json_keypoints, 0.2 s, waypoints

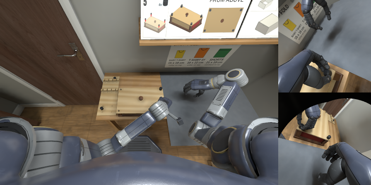R 416 -337 148, 0 0 -100, 38 92 0, 42, tips 15 18 124, 21 75 126, 4 76 126, -13 76 122, -27 78 110. L 329 -162 103, 0 0 -100, -81 58 1, 14, tips 15 -30 125, 25 -60 126, 7 -60 125, -10 -43 56, -22 -42 51. Base. Head 0 60. Camera 100 -2 723, 50 0 -87, 0 -100 0
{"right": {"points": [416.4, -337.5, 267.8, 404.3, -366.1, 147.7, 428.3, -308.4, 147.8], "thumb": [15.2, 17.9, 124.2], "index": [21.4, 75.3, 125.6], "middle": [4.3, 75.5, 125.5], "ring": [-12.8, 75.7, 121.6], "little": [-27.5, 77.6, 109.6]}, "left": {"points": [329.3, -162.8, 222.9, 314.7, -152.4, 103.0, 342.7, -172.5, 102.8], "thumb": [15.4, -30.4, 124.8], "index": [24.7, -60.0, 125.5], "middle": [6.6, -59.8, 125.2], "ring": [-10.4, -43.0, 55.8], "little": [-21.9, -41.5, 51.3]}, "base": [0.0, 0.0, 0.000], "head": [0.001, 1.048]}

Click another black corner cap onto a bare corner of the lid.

{"right": {"points": [416.0, -336.4, 267.8, 404.1, -365.4, 147.9, 428.4, -307.9, 147.8], "thumb": [15.3, 18.0, 124.2], "middle": [4.4, 75.5, 125.6], "ring": [-12.8, 75.4, 121.5], "little": [-27.4, 77.7, 109.6]}, "left": {"points": [329.4, -162.4, 224.3, 311.0, -150.3, 104.3, 346.8, -175.3, 104.3], "thumb": [15.4, -25.4, 125.1], "index": [24.7, -65.9, 125.8], "middle": [6.8, -65.3, 125.6], "ring": [-10.6, -43.4, 55.5], "little": [-20.9, -39.9, 53.1]}, "base": [0.0, 0.2, 0.000]}
